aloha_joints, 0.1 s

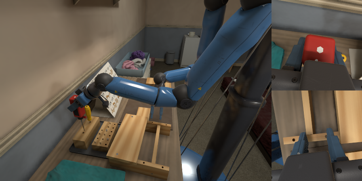R joints -35 -9 100 27 -73 -59, 324 70 128, 0 52 -85, 100 -1 0, 40. L joints 3 18 86 5 -54 -6, 712 229 278, 76 -3 -65, -5 -100 0, 46. Torso joints 833. Base. Camera 325 693 681, 16 -84 -52, -98 -19 0
[0.045, 0.306, 1.504, 0.084, -0.944, -0.113, 0.49, -0.609, -0.163, 1.739, 0.464, -1.269, -1.027, 0.42, 0.833, 0.000, 0.000, 0.000]

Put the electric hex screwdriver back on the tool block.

[0.009, 0.343, 1.401, -0.001, -0.866, -0.001, 0.39, -0.612, -0.165, 1.741, 0.463, -1.267, -1.026, 0.42, 0.833, 0.000, 0.000, 0.000]
